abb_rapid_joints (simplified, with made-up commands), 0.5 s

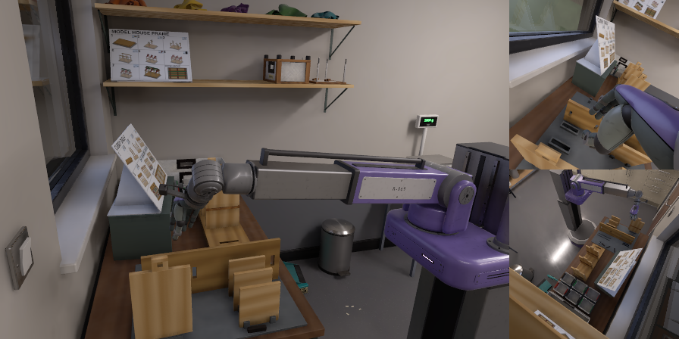R joints -4 97 239 -39 -85 98, 835 -60 313, 28 -2 -96, 2 -100 3, 30, tips 15 25 122, 21 70 123, 4 70 123, -12 70 119, -28 72 108. Torso joints 710. Base. Camera 863 775 757, -27 -91 -31, -96 27 3
MoveAbsJ [-4.3,97.1,238.6,-39.4,-84.5,97.8], v10, fine, tool0;
g_MoveTo 30.1;
Set_thumb [14.8,24.7,121.9];
Set_index [20.7,69.9,122.8];
Set_middle [4.2,69.7,122.9];
Set_ring [-12.2,70.2,119.2];
Set_little [-27.7,72.3,107.9];
Set_torso [709.7];
Set_base [0.0,0.0,0.0];

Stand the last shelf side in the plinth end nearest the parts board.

MoveAbsJ [-8.6,96.0,267.2,-39.7,-81.9,105.7], v300, fine, tool0;
g_MoveTo 30.3;
Set_thumb [15.0,23.9,121.7];
Set_index [20.7,70.8,122.4];
Set_middle [4.2,69.4,122.5];
Set_little [-27.1,72.5,108.1];
Set_base [0.0,0.1,0.0];
